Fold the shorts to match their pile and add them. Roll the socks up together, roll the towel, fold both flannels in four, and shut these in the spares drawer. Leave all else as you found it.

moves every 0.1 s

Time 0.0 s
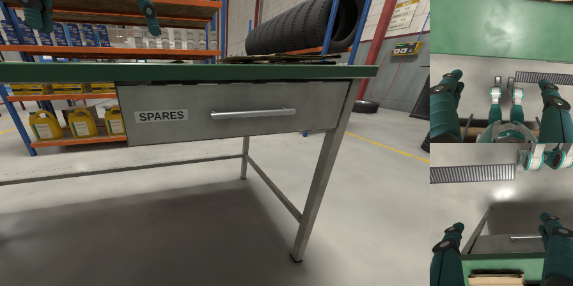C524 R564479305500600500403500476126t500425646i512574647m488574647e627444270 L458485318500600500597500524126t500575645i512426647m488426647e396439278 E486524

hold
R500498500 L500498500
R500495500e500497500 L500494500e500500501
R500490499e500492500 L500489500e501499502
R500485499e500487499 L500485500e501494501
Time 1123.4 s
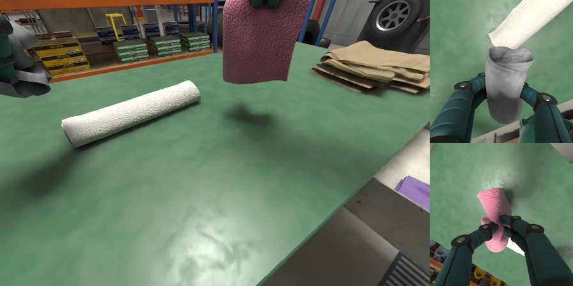C543 R520501327504599511467512407001t500487645i512505647m488506647e579456283 L434516293497600500600503494015t500521646i512489647m488488647e377437251 E500543

B503492487
B503493488
B502494490
B502496493
B502497495
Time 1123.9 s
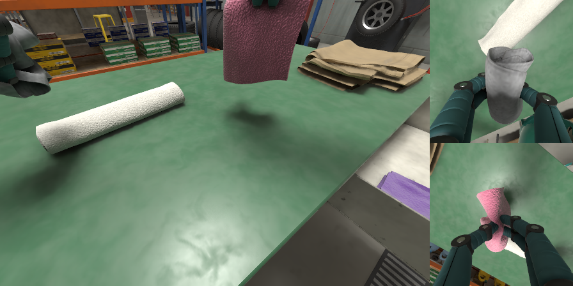C543 R520501327504599511467512407001t500487645i512505647m488506647e579456283 L434516293497600500600503494015t500521646i512489647m488488647e377437252 E500543

B501498497
hold
B500499498
B501498496
B502496493
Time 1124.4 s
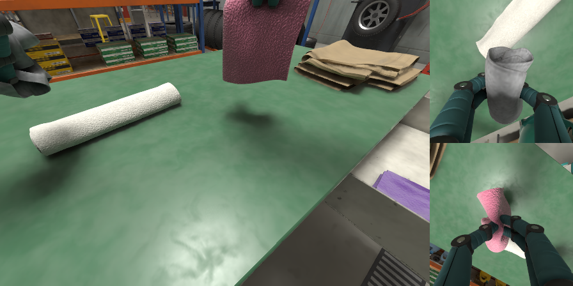C543 R520501327504599511467512407001t500487645i512505647m488506647e579456283 L434516294497600500600503494015t500521646i512489647m488488647e377437252 E500543

B502495491
B502493489
B503492488
B503492486
B504492485
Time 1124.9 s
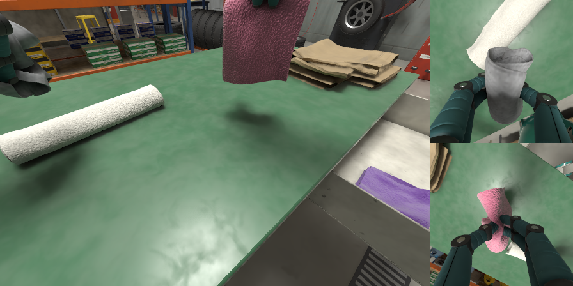C543 R520501327504599511467512407001t500487645i512505647m488506647e578456283 L434516293497600500600503494015t500521646i512489647m488488647e377437251 E500543

B504491485
B504490485
B503490484
Lt500497499 B503491485
B503492486
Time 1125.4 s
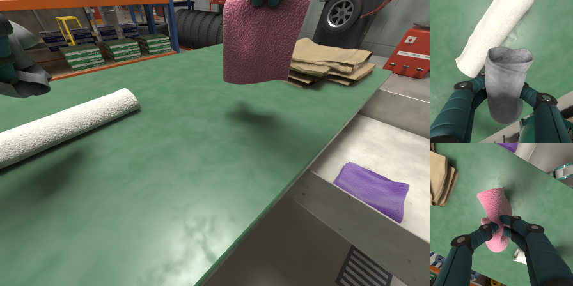C543 R520501327504599511467512407001t500487645i512505647m488506647e578456283 L434516293497600500600503494015t500521646i512489647m488489647e377437251 E500543

B503493487
B503493488
B503494490
B502496492
B501497495
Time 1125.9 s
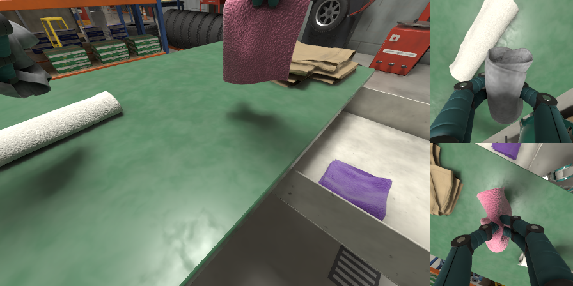C543 R520501327504599511467512407001t500487645i512505647m488506647e579456283 L434516293497600500600503494015t500521646i512489647m488489647e377437251 E500543

B500498497
hold
B501499498
B501498496
B502496493
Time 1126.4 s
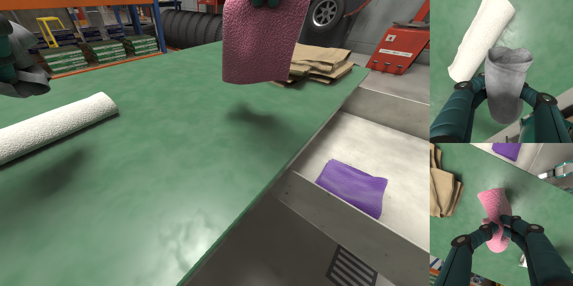C543 R520501327504599511467512407001t500487645i512505647m488506647e579456283 L434516294497600500600503494015t500521646i512489647m488489647e377437251 E500543

B502494491
B503493489
B503493488
B503492486
B503491485
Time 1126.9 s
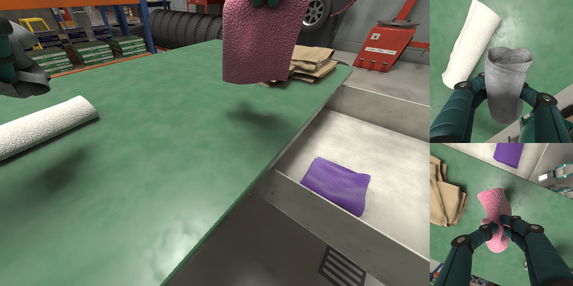C543 R520501327504599511467512407001t500487645i512505647m488506647e579456283 L434516293497600500600503494015t500521646i512489647m488489647e377437251 E500543

B504491485
B504491484
B504491484
B503491485
B503491486
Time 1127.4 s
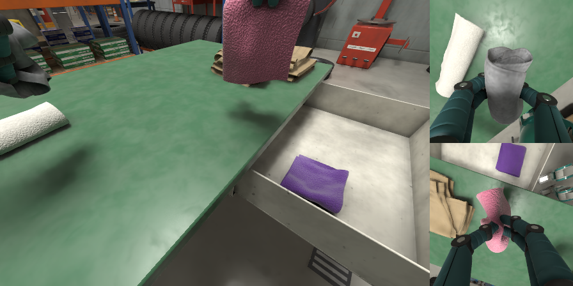C543 R520501327504599511467512407001t500487645i512505647m488506647e579456283 L434516293497600500600503494015t500521646i512489647m488489647e377437251 E500543

B503492487
B503493489
B502494490
B502496492
B501497495
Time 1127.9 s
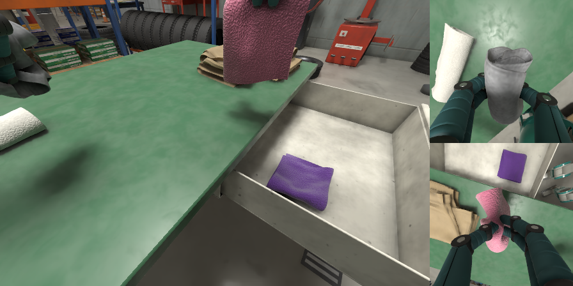C543 R520501327504599511467512407001t500487645i512505647m488506647e579456283 L434516293497600500600503494015t500521646i512489647m488489647e377437251 E500543

B501498497
hold
B500499498
B501498496
B502496493
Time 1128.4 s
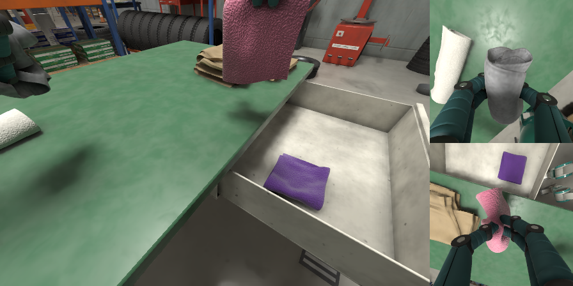C543 R520501327504599511467512407001t500487645i512505647m488506647e579456283 L434516294497600500600503494015t500521646i512489647m488489647e377437252 E500543

B502495491
B502493489
B503492488
B504492486
B504492485
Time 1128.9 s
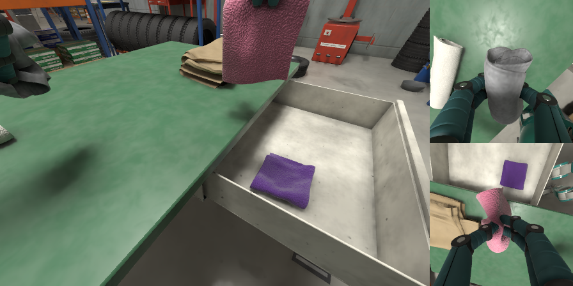C543 R520501327504599511467512407001t500487645i512505647m488506647e578456283 L434516293497600500600503494015t500521646i512489647m488489647e377437251 E500543

B503491485
B503490485
Lt500496499 B504490484
B504491485
B503492486
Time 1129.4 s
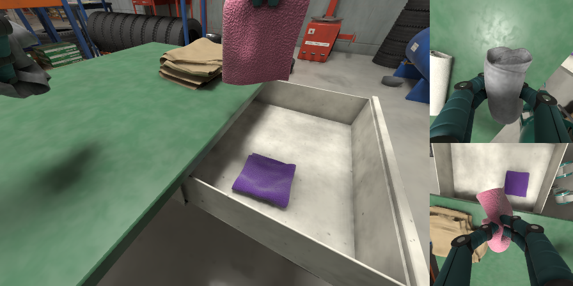C543 R520501327504599511467512407001t500487645i512505647m488506647e578456283 L434516293497600500600503494014t500520646i512489647m488489647e377437251 E500543

Lt500497499 B503493487
B503494488
B502494491
B501495493
B501497495
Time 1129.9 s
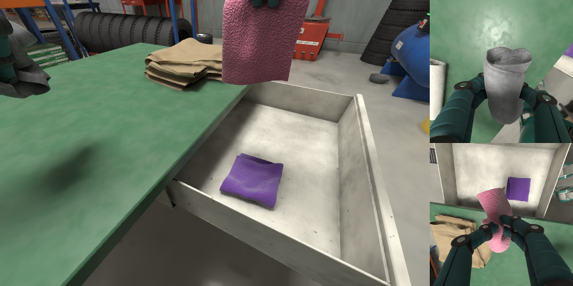C543 R520501327504599511467512407001t500487645i512505647m488506647e579456283 L434516293497600500600503494014t500520646i512489647m488489647e377437251 E500543

hold
B501499499
B501499497
B501497495
B501496493
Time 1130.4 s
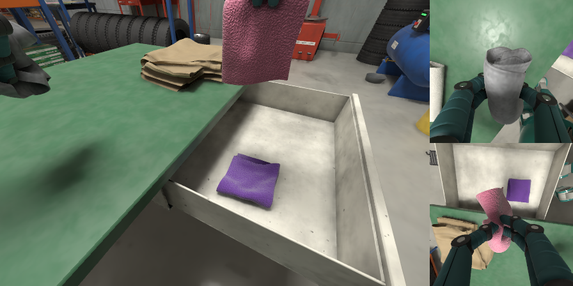C543 R520501327504599511467512407001t500487645i512505647m488506647e579456283 L434516294497600500600503494014t500520646i512489647m488489647e377437251 E500543

B502494491
B503493488
B503492487
B504492486
B504491485
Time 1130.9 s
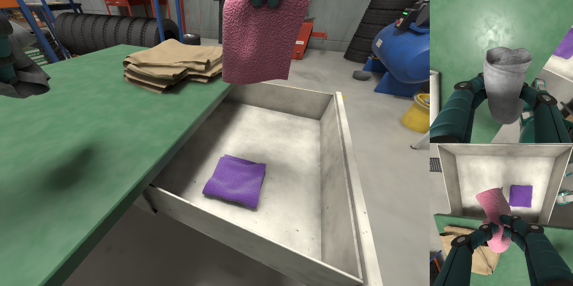C543 R520501327504599511467512407001t500487645i512505647m488506647e578456283 L434516293497600500600503494014t500520646i512489647m488489647e377437251 E500543

B504491484
B503491484
B503491485
B503491486
B503492487
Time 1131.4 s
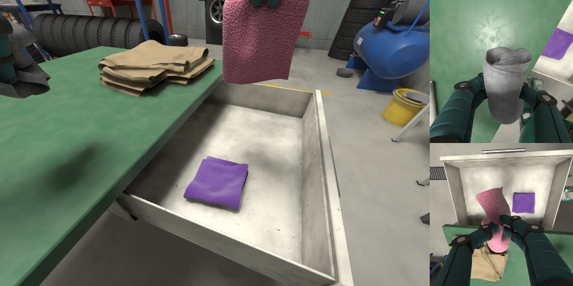C543 R520501327504599511467512407001t500487645i512505647m488506647e579456283 L434516293497600500600503494014t500520646i512489647m488489647e377437251 E500543

B503493488
B503494489
B502495492
B501497495
B501498497
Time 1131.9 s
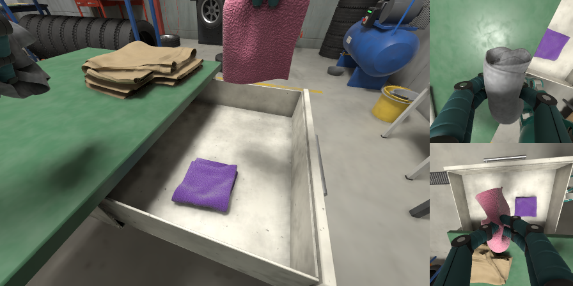C543 R520501327504599511467512407001t500487645i512505647m488506647e579456283 L434516293497600500600503494014t500520646i512489647m488489647e377437252 E500543

hold
hold
hold
hold
hold
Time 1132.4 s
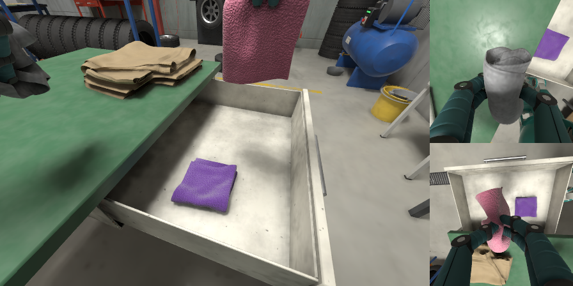C543 R520501327504599511467512407001t500487645i512505647m488506647e580456283 L434516294497600500600503494014t500520646i512489647m488489647e378437252 E500543

hold
hold
hold
hold
hold
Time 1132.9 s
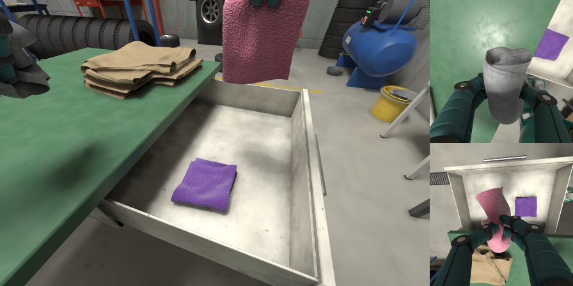C543 R520501327504599511467512407001t500487645i512505647m488506647e580456283 L434516293497600500600503494014t500520646i512489647m488489647e378437252 E500543

hold
hold
hold
hold
R498503506
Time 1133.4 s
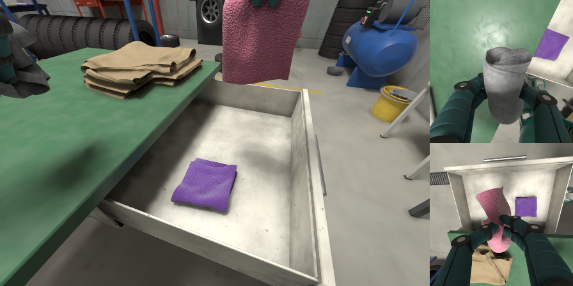C543 R520501327504599511467512407001t500487645i512505647m488506647e579456283 L434516293497600500600503494014t500520646i512489647m488489647e378437252 E500543

R495506511501500500500
R494507513502500499500
R494507514
R494508515502500500500
R493510516503500500500
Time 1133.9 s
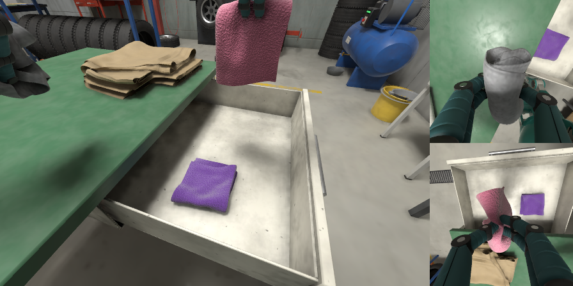C543 R516505335505599514467515407001t500487645i512505647m488506647e574457284 L434516293497600500600503494014t500520646i512489647m488489647e378437252 E500543

R494511516
R494511516502500499500
R495512516503500499500
R496512515
R497514514503501500500
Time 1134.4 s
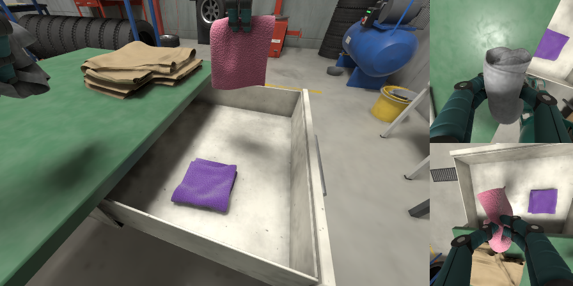C543 R514512344506598517467519407001t500487645i512505647m488506647e567460285 L434516293497600500600503494014t500520646i512489647m488489647e378437252 E500543

R497515515504501499500
R498516514504500499500
R498517514504500499500
R499518514504500499500
R499519514505500498500
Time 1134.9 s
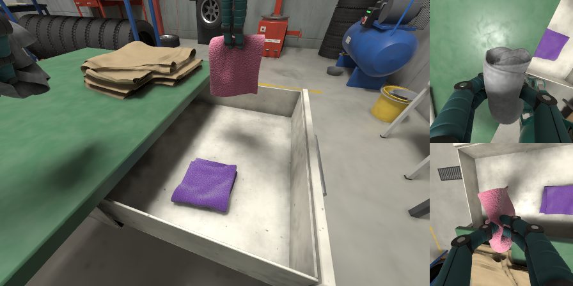C543 R513521352509597524468526409001t500487645i512505647m488506647e561465286 L434516293497600500600503494014t500520646i512489647m488489647e378437252 E500543

R499520514505500498500
R499520513505500499500
R499521512505500499500
R500521512504500499500
R500521511504500499500
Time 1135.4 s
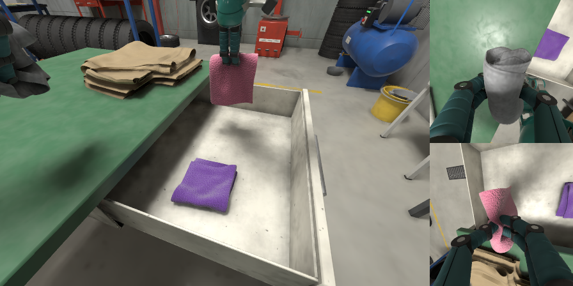C543 R513533360511594532469534411001t500487645i512505647m488506646e555470286 L434516293497600500600503494014t500520646i512489647m488489647e378437252 E500543

R500521509505500499500
R500521508505500499500
R501520508504501499500
R501519507504501499500
R501519506504500499500
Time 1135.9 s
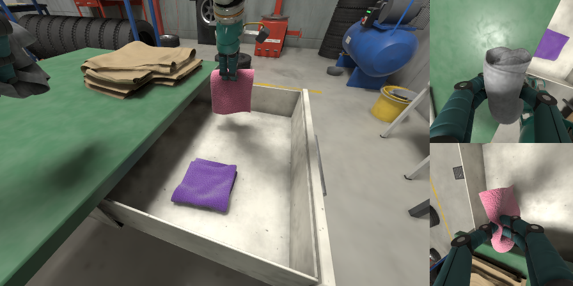C543 R513544364514591539469541414001t500487645i512505646m488506646e551477284 L434516293497600500600503494014t500520646i512489647m488489647e378437252 E500543

R501519505504500499500
R501518504503500499500
R501517504503500499500
R501516504503500499500
R501516502503500499500
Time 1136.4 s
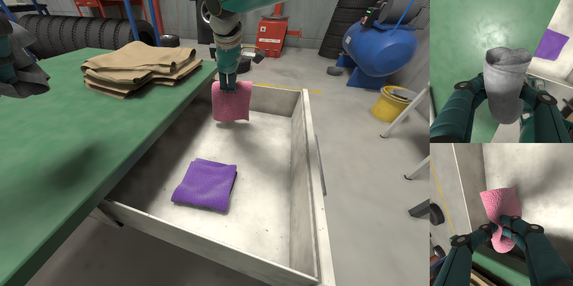C543 R514554366515589543470546416001t500487645i512505646m488505646e547483283 L434516293497600500600503494014t500520646i512489647m488489647e378437252 E500543

R501514502503500499500
R500508501
hold
hold
hold
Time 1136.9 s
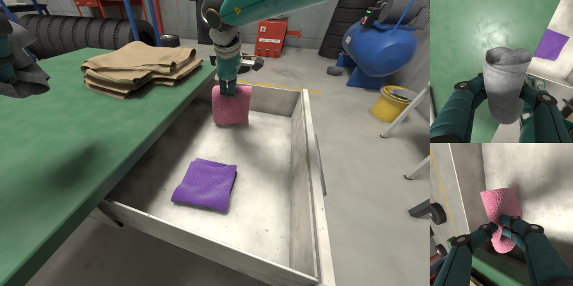C543 R514557367516588545471548417001t500487646i512505646m488505646e546485282 L434516294497600500600503494014t500520646i512489647m488489647e378437252 E500543

hold
hold
hold
hold
hold
